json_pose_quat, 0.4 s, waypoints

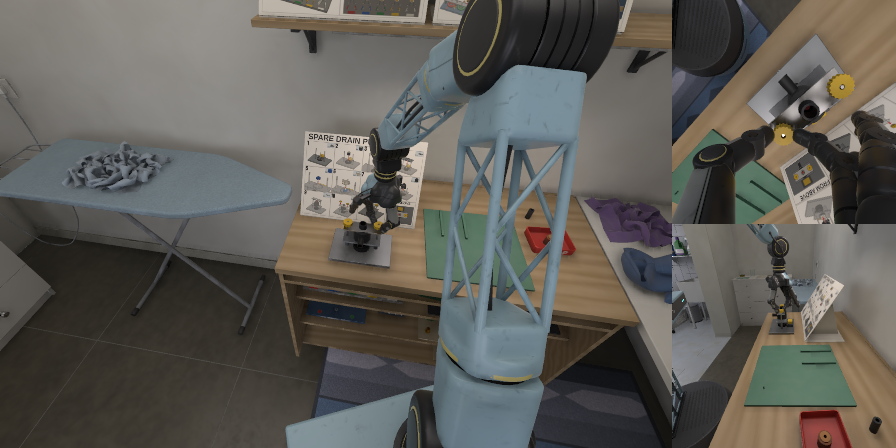R 667 -113 935, 0 0 -100, 94 34 0, 23, tips 0 -25 175, 30 97 176, 0 21 177, -30 104 173. Camera 18 184 1638, 68 -17 -71, -24 -97 0
{"arm": {"position": [0.667, -0.113, 0.935], "rotation": [0.001, -0.573, -0.819, 0.001], "gripper": 0.023, "thumb": [0.000, -0.025, 0.175], "index": [0.030, 0.097, 0.176], "middle": [0.000, 0.021, 0.177], "ring": [-0.030, 0.104, 0.173]}}

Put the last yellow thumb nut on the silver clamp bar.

{"arm": {"position": [0.667, -0.113, 0.933], "rotation": [0.001, -0.668, -0.744, 0.000], "gripper": 0.008, "thumb": [0.000, -0.011, 0.171], "middle": [0.000, 0.001, 0.170], "ring": [-0.030, 0.108, 0.170]}}
